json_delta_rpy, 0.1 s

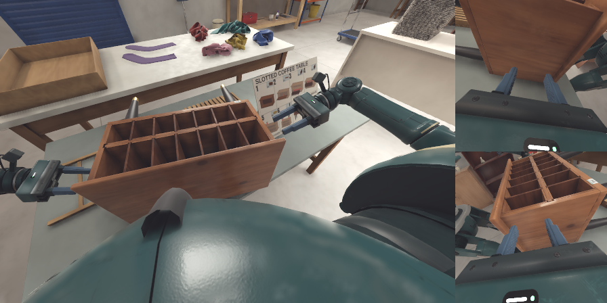R 406 -294 248, 1 92 -40, 100 -3 -6, 56. L 441 329 151, -6 -91 -41, -100 5 3, 56. Base. Head -17 52. Camera 101 -22 581, 59 -18 -79, -29 -96 0

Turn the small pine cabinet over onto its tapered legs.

{"right": {"position": {"x": -14.1, "y": -1.5, "z": -17.8}, "rotation": {"roll": 4.2, "pitch": -0.2, "yaw": -0.3}}, "left": {"position": {"x": -18.8, "y": -5.0, "z": -2.9}, "rotation": {"roll": -3.9, "pitch": 0.3, "yaw": 0.4}}}
